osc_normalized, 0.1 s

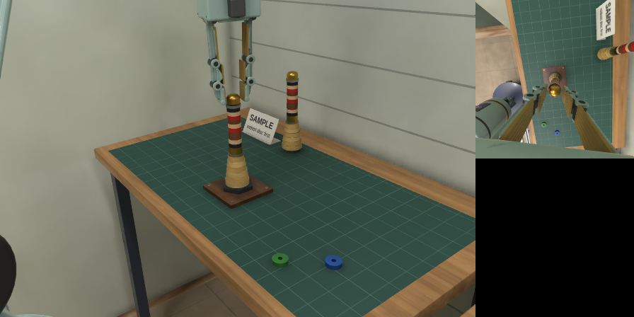R 314 -615 1061, 0 0 -100, -25 -97 0, 43. Camera -501 -74 1343, 75 -50 -42, -57 -82 -4

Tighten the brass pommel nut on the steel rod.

[-0.001, 0.000, 0.000, 0.000, 0.000, 0.250, 0.51]
